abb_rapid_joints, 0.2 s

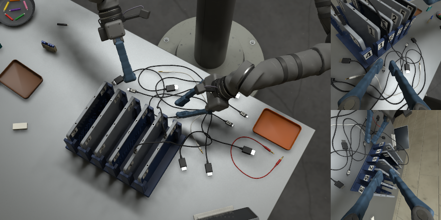R joints 80 50 -80 120 -141 58 -63, 595 -76 1049, 61 51 -61, 50 35 79, 19. L joints 45 40 -48 104 -129 73 -37, 586 80 917, 33 -63 -71, -89 -46 1, 20. Camera 1143 287 2444, -33 -15 -93, -37 93 -2
T_ROB_R: MoveAbsJ [79.7,50.1,-80.3,119.9,-140.7,58.4,-63.4], vmax, fine, tool0;
T_ROB_R: g_MoveTo 19.0;
T_ROB_L: MoveAbsJ [44.8,39.6,-47.8,104.0,-129.1,73.0,-36.8], vmax, fine, tool0;
T_ROB_L: g_MoveTo 19.9;

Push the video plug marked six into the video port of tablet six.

T_ROB_R: MoveAbsJ [84.9,52.8,-88.6,121.5,-135.8,51.3,-93.1], vmax, fine, tool0;
T_ROB_L: MoveAbsJ [44.9,39.6,-47.8,104.0,-129.1,73.1,-36.7], vmax, fine, tool0;
